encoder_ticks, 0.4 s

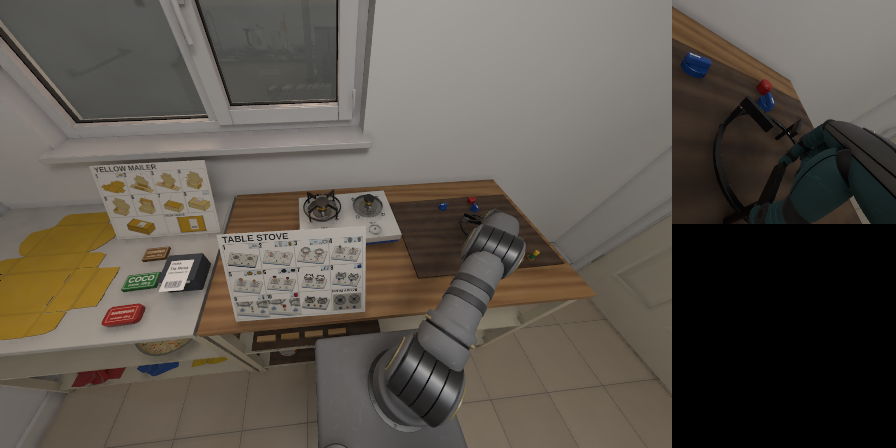R joints 45 64 -4 60 7 11 -4, 519 -470 74, 9 -10 -99, 67 -73 14, 30, tips 13 7 105, 12 64 105, 5 37 60. Torso joints 585. Base. Head -6 49. Camera 18 150 755, 66 -6 -75, -10 -100 0
2556,2776,2007,2730,2131,2177,2003,30,13,7,105,12,64,105,5,37,60,585,0,0,2048,1983,2603

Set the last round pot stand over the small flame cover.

2554,2758,2005,2735,2131,2189,2004,15,14,29,102,15,43,100,5,37,54,585,0,0,2048,1983,2602
